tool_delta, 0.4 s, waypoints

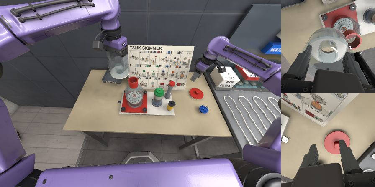R 351 461 463, -3 100 4, 77 0 64, 45. L -102 300 388, 0 100 0, 85 0 -53, 66. Base. Head -3 54. Camera 1386, 0 81 59, 100 0 0

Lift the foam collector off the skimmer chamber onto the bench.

R603419494506512444500 L480380528500500500502 B500500500 E500500
